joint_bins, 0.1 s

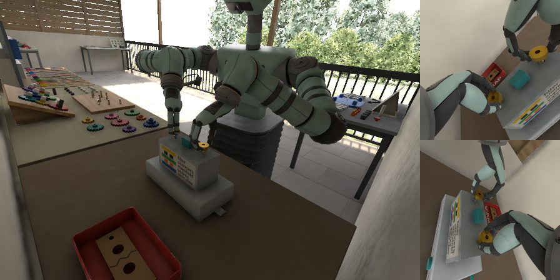R joints 91 39 -64 94 86 -77 60, 567 25 951, 1 1 -100, 78 63 2, 22, tips 13 22 104, 20 57 105, 6 56 105. L joints 64 43 -29 105 81 -111 77, 586 146 951, 1 -2 -100, -98 19 -1, 21, tips 13 -22 105, 20 -57 105, 5 -56 105. Torso joints 187. Base. Camera 947 408 1185, -74 -50 -44, -59 81 7

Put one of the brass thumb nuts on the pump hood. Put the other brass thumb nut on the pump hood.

126 128 128 128 126 129 128 21 128 128 128 128 128 128 128 128 128 127 128 128 128 126 129 127 22 128 128 128 128 128 128 128 128 128 128 128 128 128
